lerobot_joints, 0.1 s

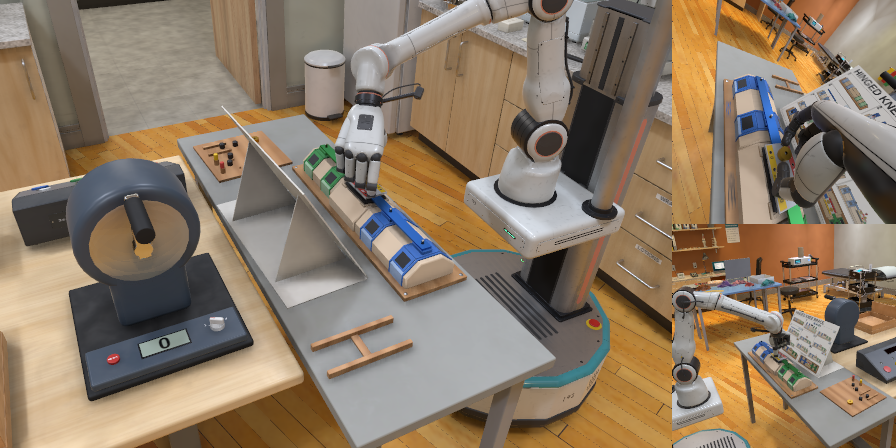R joints 17 5 112 25 69 -113, 553 0 92, 0 3 -100, 57 82 3, 15, tips 20 40 154, 30 91 156, 9 62 100, -14 58 89, -31 57 79. Torso joints 321. Base. Camera 1107 1013 825, -34 -73 -59, -91 41 2
{"j1.pos": 16.7, "j2.pos": 4.7, "j3.pos": 112.3, "j4.pos": 25.2, "j5.pos": 69.1, "j6.pos": -112.7, "grip.pos": 11, "thumb_x.pos": 19.8, "thumb_y.pos": 39.8, "thumb_z.pos": 154.4, "index_x.pos": 29.9, "index_y.pos": 90.6, "index_z.pos": 156.4, "middle_x.pos": 9.2, "middle_y.pos": 62.3, "middle_z.pos": 99.7, "ring_x.pos": -13.6, "ring_y.pos": 58.2, "ring_z.pos": 88.8, "little_x.pos": -30.5, "little_y.pos": 57.1, "little_z.pos": 79.2, "t1.pos": 320.6, "forward.pos": 0.0, "left.pos": 0.0, "turn_left.pos": 0.0}

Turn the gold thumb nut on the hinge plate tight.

{"j1.pos": 16.7, "j2.pos": 4.7, "j3.pos": 112.3, "j4.pos": 25.3, "j5.pos": 69.1, "j6.pos": -112.7, "grip.pos": 6, "thumb_x.pos": 7.5, "thumb_y.pos": 45.5, "thumb_z.pos": 154.4, "index_x.pos": 41.1, "index_y.pos": 84.9, "index_z.pos": 156.4, "middle_x.pos": 9.2, "middle_y.pos": 62.3, "middle_z.pos": 99.8, "ring_x.pos": -13.6, "ring_y.pos": 58.2, "ring_z.pos": 89.0, "little_x.pos": -30.2, "little_y.pos": 57.1, "little_z.pos": 79.1, "t1.pos": 320.5, "forward.pos": 0.1, "left.pos": 0.0, "turn_left.pos": 0.0}
